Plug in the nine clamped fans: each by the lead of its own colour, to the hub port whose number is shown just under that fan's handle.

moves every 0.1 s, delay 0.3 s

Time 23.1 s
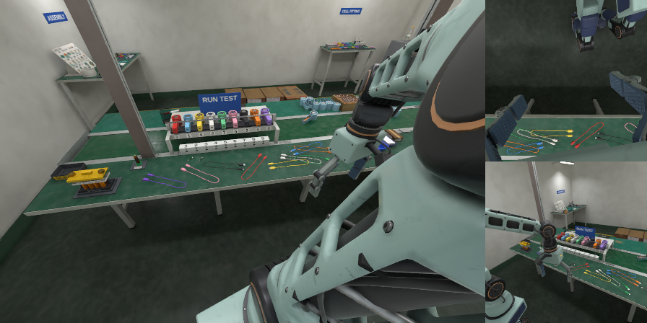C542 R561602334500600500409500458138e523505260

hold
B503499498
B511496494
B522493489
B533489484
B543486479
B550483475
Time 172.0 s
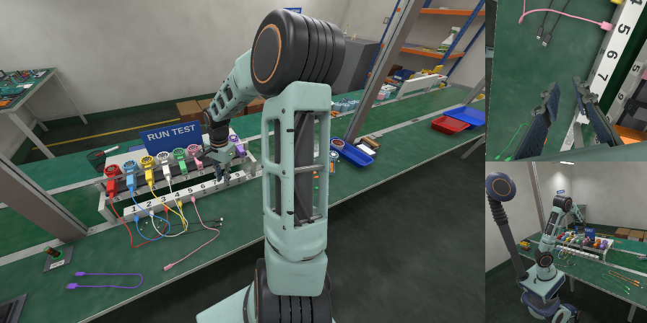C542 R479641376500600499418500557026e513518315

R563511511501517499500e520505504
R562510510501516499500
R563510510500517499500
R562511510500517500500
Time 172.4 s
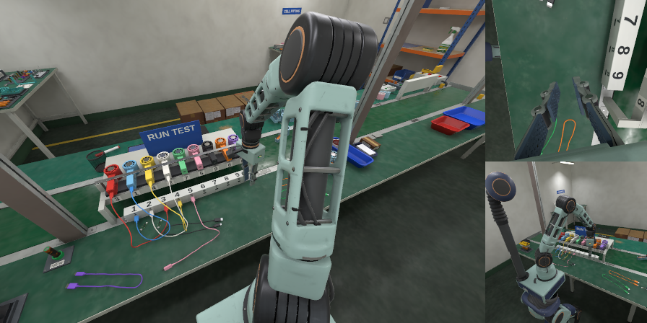C542 R506645380500600499435501576026e522518316

R562511510501517500500
R564511510501517499500
R562510510500516499500e525516510
R562510510500516499500e527518510
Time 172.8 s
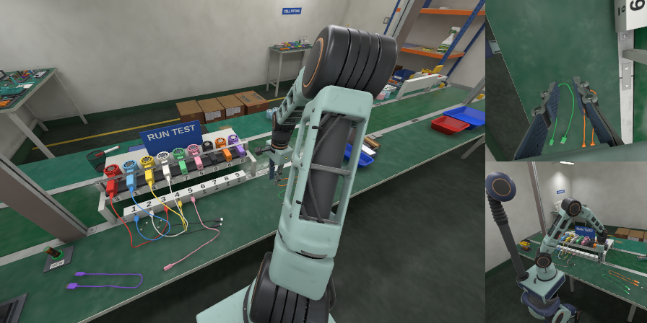C542 R533650384500600499456501590026e531522319

R564511510501517499500e527521510
R562511510501517499500e525523511
R559510509500516499500e524524511
R553509509501514499500
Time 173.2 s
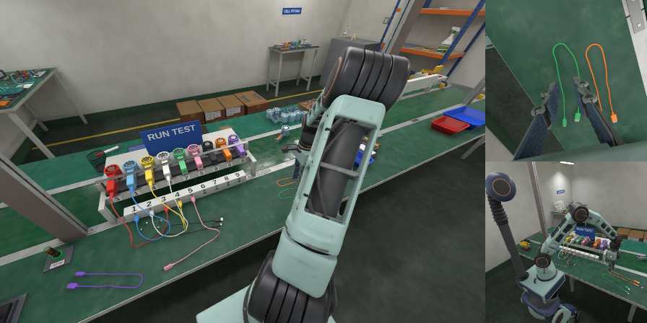C542 R561654388500600499480501598026e542529323

R542508507501511500500
R528505505501507500500
R516503503500504499500
R506501501
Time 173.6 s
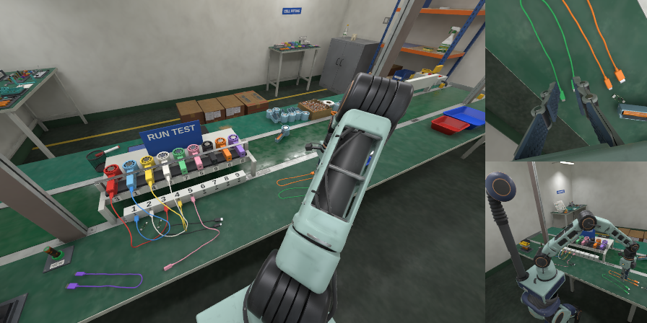C542 R586659392500600499504501600026e553540328

hold
hold
R499499501
hold
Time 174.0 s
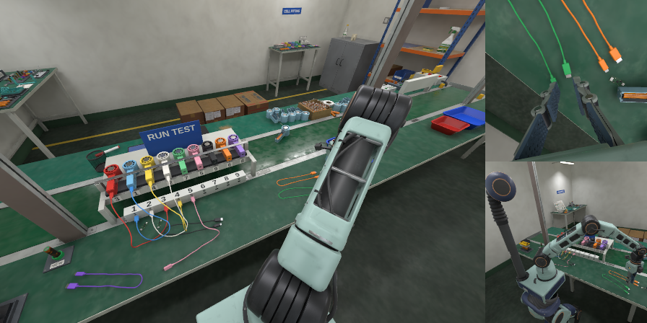C542 R595660394500600499511501599026e557544330

hold
hold
hold
R498504501
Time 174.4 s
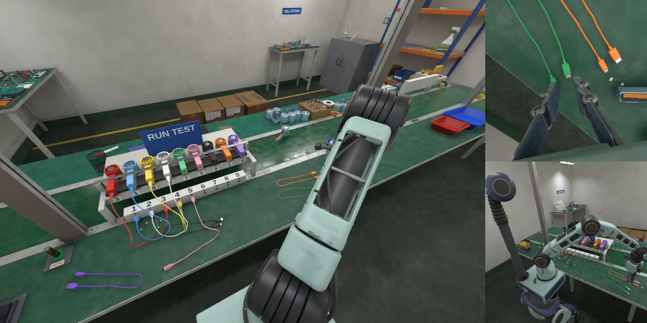C542 R594660394501600499511501599026e557544330

R496510502501501500500
R492518502
R490524502
R491526503
R493523503
R496516501
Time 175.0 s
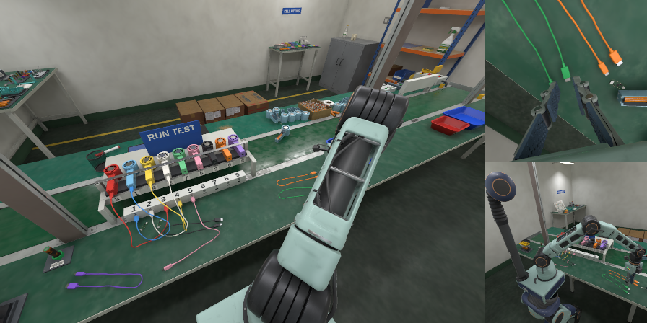C542 R593664394501600500512500599026e556545331

R498512500
R499508500
R500505500
hold
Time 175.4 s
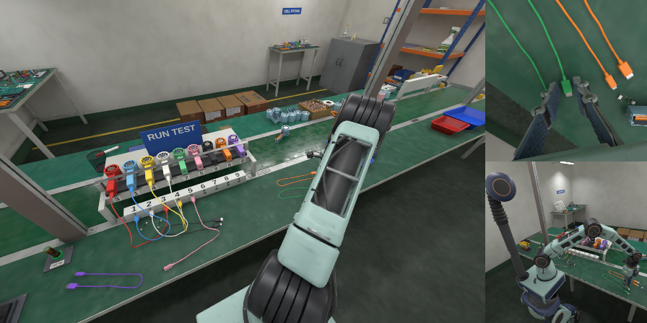C542 R590674395501600500512500599026e556550334

hold
R500500501501500501480
hold
R500500500500500500500
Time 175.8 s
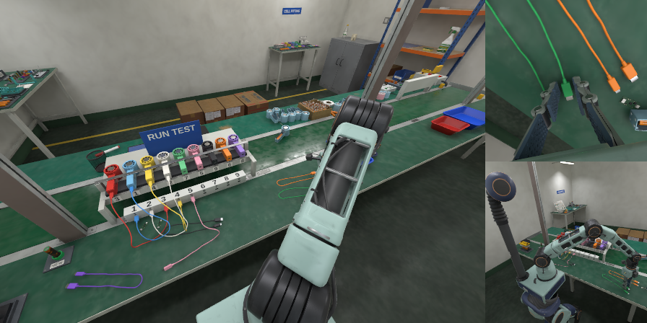C542 R589676395501600500512500599026e556551335

hold
hold
hold
hold
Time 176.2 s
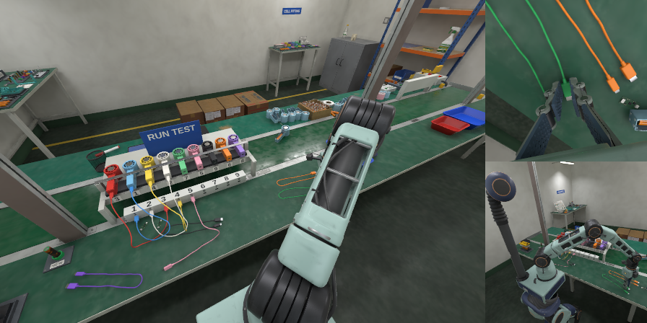C542 R589676396500600501512499599015e557551335

hold
hold
hold
R501500499
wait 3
R500497500
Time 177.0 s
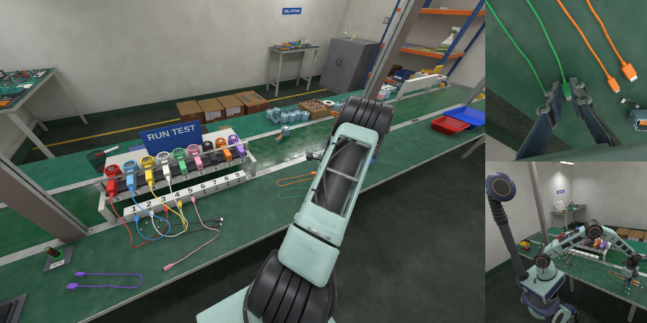C542 R590676395500600501512499599015e557551335

R498492499500499500500
R493484498500496500500
R486478497500491500500
R475475495500484500500
R463477493499478500500e488474486
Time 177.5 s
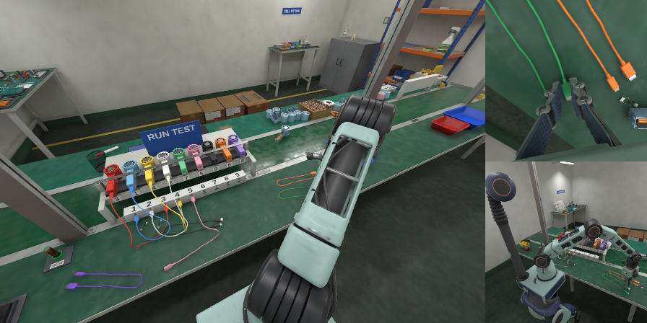C542 R589675395500600501511499599015e557550334

R452484491499474500500
R447492490499472500500
R442497489500470500500
R440500488500470500500
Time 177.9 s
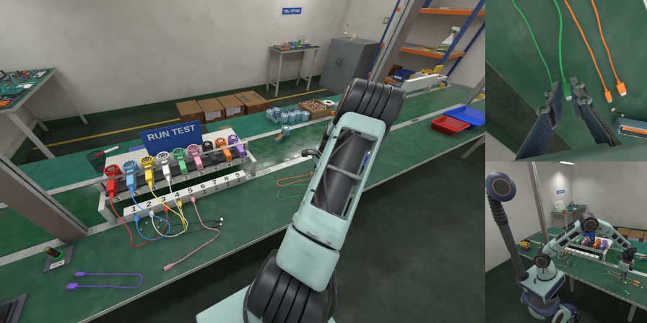C542 R579665393501600501489499599015e552540329

R439501488499470500500
R440501489499471500500
R441501489500471501500e485493497
R441501488500471501500e486494498
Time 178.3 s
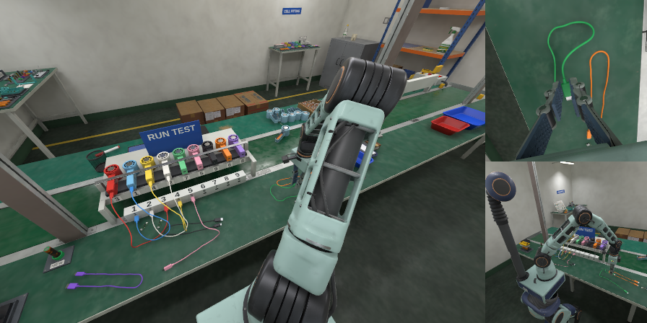C542 R555663389501600501448499585015e543532326

R441500489500471500500e484495500
R439501489500470500500
R441501489500471501500
R441500489500471501500
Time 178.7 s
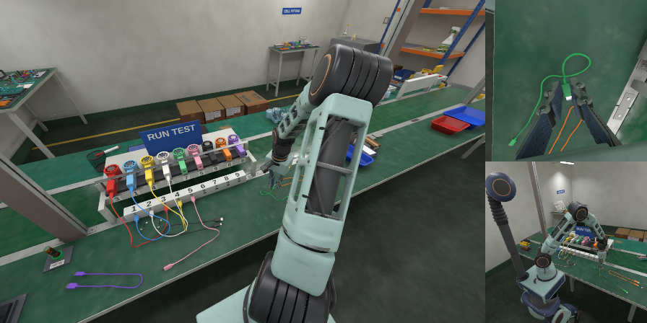C542 R529663384500600501416500555015e535528325

R441501488500471500500
R441501489500471500500
R444502491500472501500
R447505495500475501500e484511514
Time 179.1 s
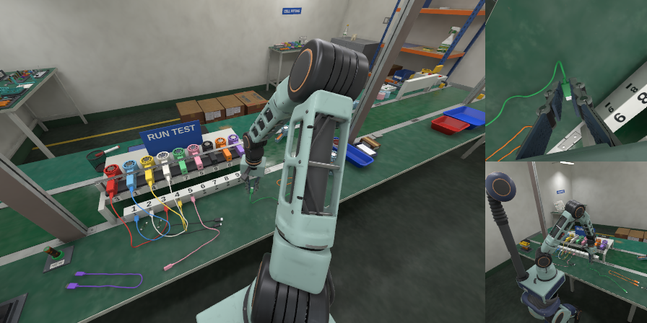C542 R503663379500600502401500513015e526527326

R457510503500480501500
R468514511500486501500
R480515516500493501500
R489514517
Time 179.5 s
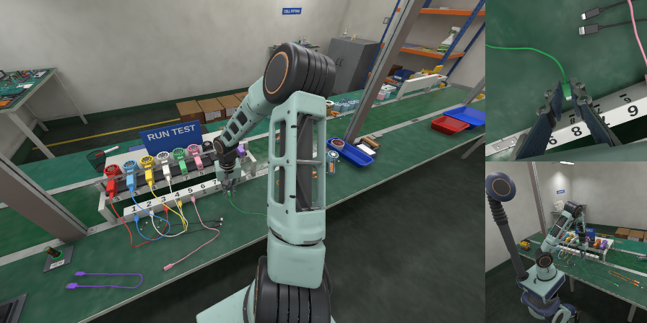C542 R478665376500600502404500472015e517529331

R495510513
R498505507
R499501503
hold
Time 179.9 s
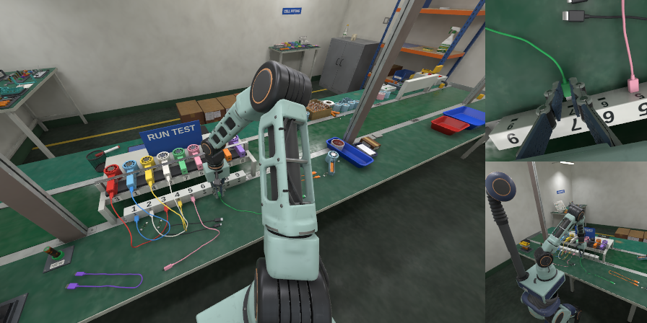C542 R468671381499600501409499459015e513538338

hold
hold
hold
hold
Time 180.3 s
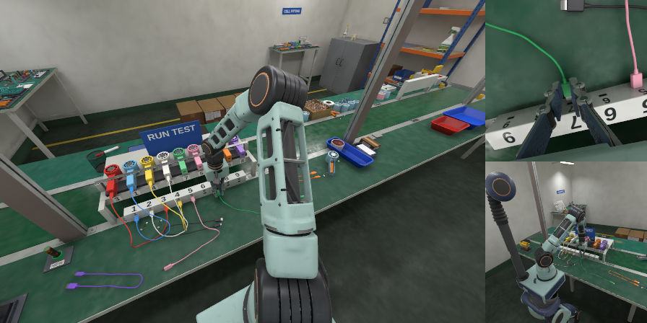C542 R468672384499600501409499459015e512539340

R500499501500499500500
R500499502500498500500
R499499504
R499499505
R498500505
R498500505
R497500505
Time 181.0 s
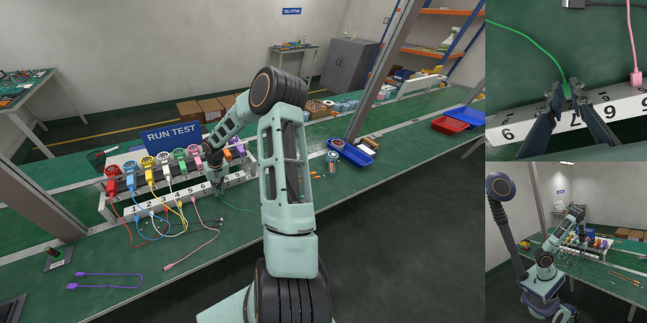C542 R467672385499600501409499458015e512539340

R496500507
R496500508
R496500509
R495500511
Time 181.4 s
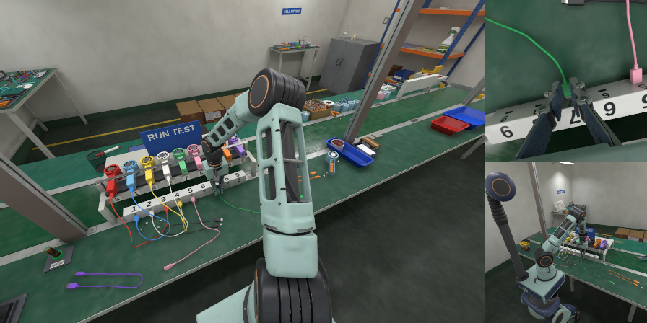C542 R467672386499600500409499458015e512541341

R495500511
R494501511
R493501514
R492500516
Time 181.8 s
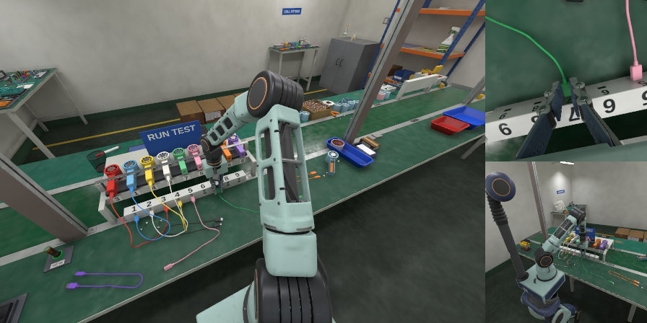C542 R466671388500600499409499458015e511542342

R500501501500500500500
R500501500
hold
hold
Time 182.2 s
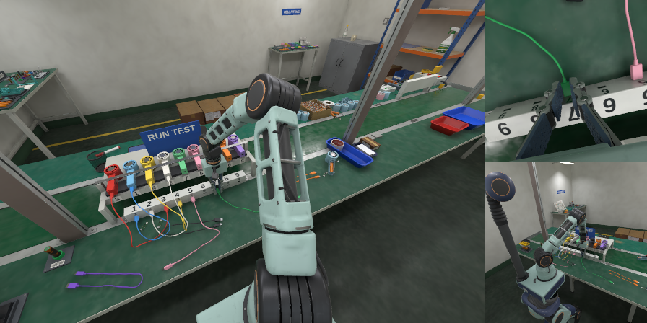C542 R466672388501600497409500458015e510543343

hold
hold
R500501500500500500512
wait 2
R500500500
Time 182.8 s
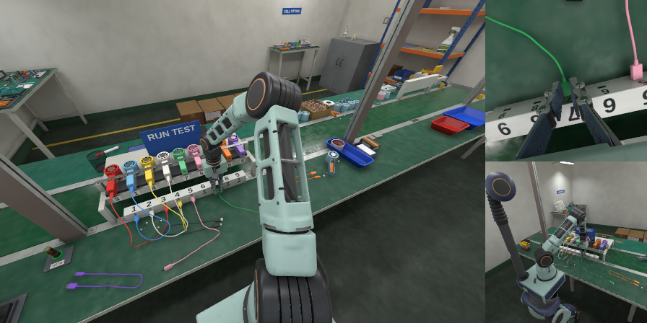C542 R466672388501600498409500458015e511543342

R500499500
R501496499
R505492499500502500500
R514490500500505500500
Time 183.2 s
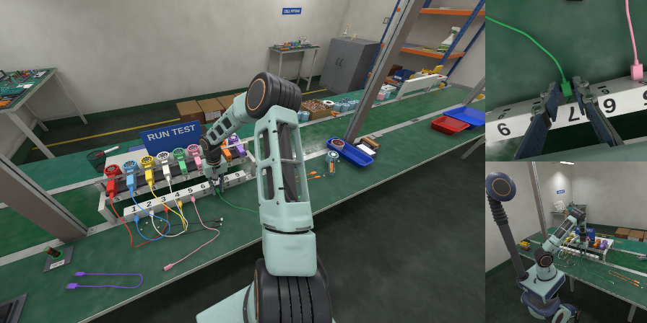C542 R466672388501600498409500458027e511543342

R526489504500509500500
R540490509500514500500
R552493513500519500500
R560496517500522501500e530496494
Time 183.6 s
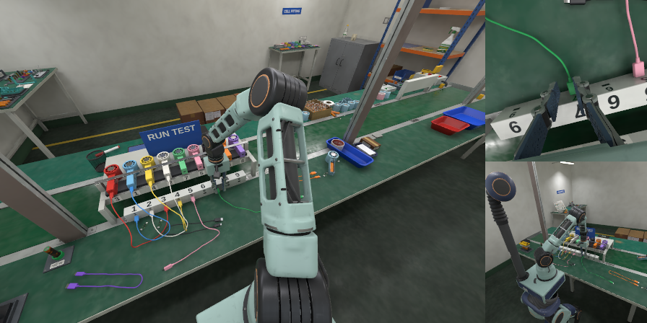C542 R470668388500600498407500463027e512540340

R564497519500524500500e531499495
R566498519500525500500e529501496
R565498519500525500500e526503497
R564498519500524500500e524505498
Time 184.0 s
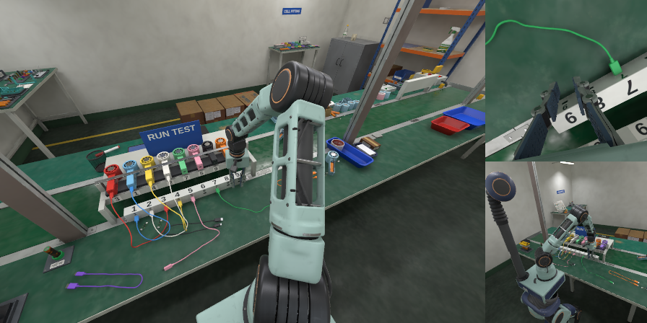C542 R493666394499600499400499491027e522537337

R564498518500524499500e523508499
R565498519501524499500
R565498519501524499500
R564498519500524499500
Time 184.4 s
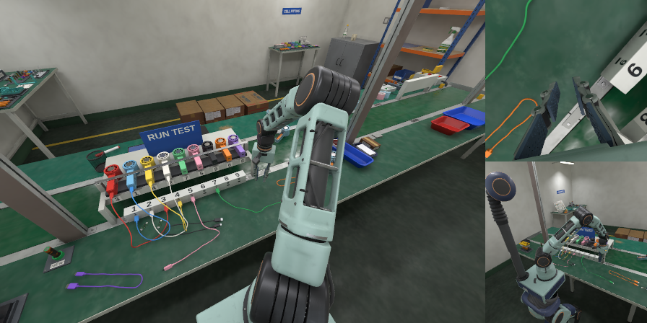C542 R522665401498600499404499528027e534538336

R564498519500524499500
R565498518500525500500
R566498518501525500500e523526506
R564498519501524499500e522531507
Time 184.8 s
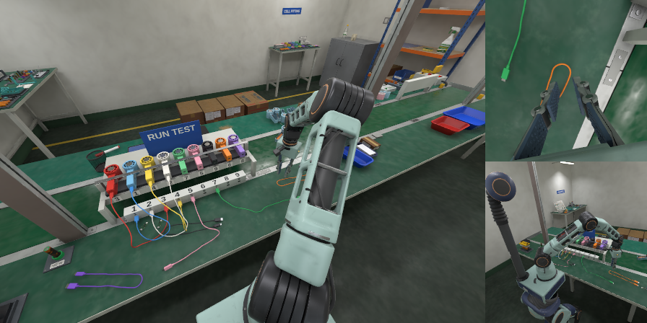C542 R549664409499600499421500561027e544544337

R563498519500523499500
R555498516500521499500
R546498513501517499500
R531498510501511499500
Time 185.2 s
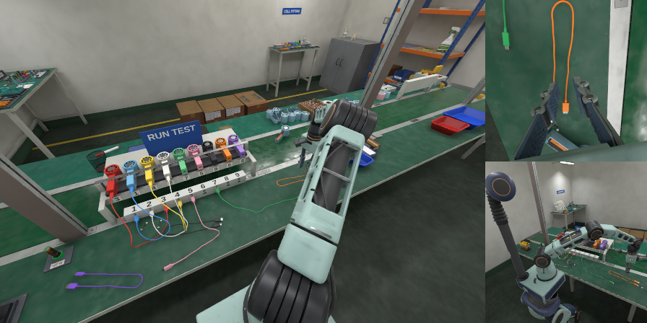C542 R578663417499600500448500585027e553556340

R519499506501507499500
R508500503
hold
hold
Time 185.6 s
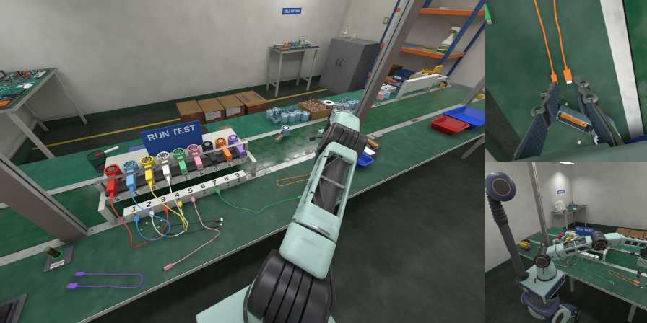C542 R595662422499600500468500595027e558573344

hold
R497505501
R495512501
R491521500499501499500
